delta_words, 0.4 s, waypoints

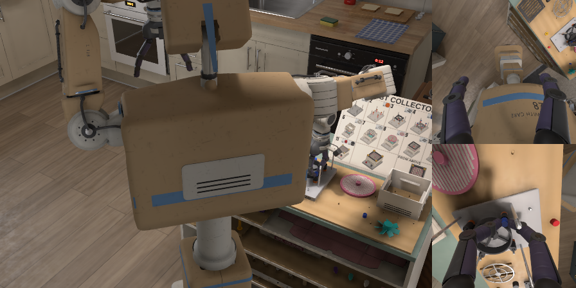R 340 1074 1387, 0 100 -1, -78 -1 -63, 6, tips 0 -11 144, 0 12 146. L -158 589 1237, 0 100 0, 97 0 23, 126, tips 0 75 146, 0 -74 147. Base. Camera 1148, -1 56 83, 100 2 0

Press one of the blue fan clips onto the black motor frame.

R up 3 tipaway 0 open 8t500495500i500505500 L right 0 B500500500
